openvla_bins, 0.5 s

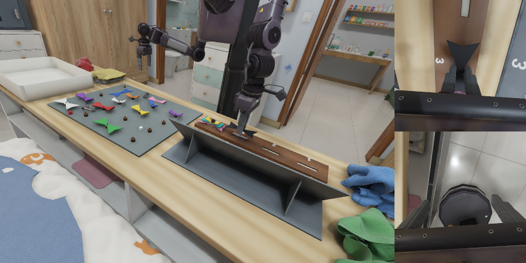R -332 -414 1193, -12 84 53, 23 -50 84, 110. L 154 -15 653, -12 84 53, -55 39 -74, 14. Base. Camera 1157, 12 -84 -53

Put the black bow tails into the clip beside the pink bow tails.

128 128 128 128 128 128 255 128 131 129 128 130 129 20 128 128 128
